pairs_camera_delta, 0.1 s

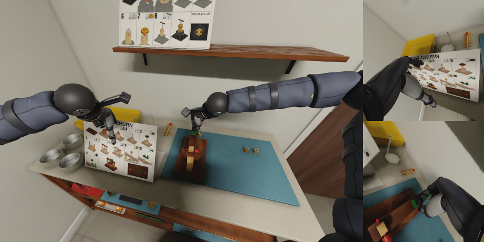R 66 29 583, -1 75 66, -31 -63 71, 6, tips 15 32 124, 16 60 126, 6 45 64, -10 42 56, -22 41 51. L -270 39 480, 0 78 63, 41 57 -71, 96, tips 15 13 123, 24 -106 124, 6 -106 125, -10 -40 66, -21 -39 59. Base. Camera 648, 0 -78 -63

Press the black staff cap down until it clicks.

R: position x=+0 y=+1 z=+1 rotation rx=-0.1 ry=+0.0 rz=+0.0 grip=+1 thumb thumb_x=+0 thumb_y=-1 thumb_z=+0 index index_x=+0 index_y=+2 index_z=+0 middle middle_x=+0 middle_y=+0 middle_z=+0 ring ring_x=+0 ring_y=+0 ring_z=+0 little little_x=+0 little_y=+0 little_z=+0 | L: position x=+0 y=+0 z=+0 thumb thumb_x=+0 thumb_y=+0 thumb_z=+0 index index_x=+0 index_y=+1 index_z=+0 middle middle_x=+0 middle_y=+0 middle_z=+0 ring ring_x=+0 ring_y=+0 ring_z=+0 little little_x=+0 little_y=+0 little_z=+0
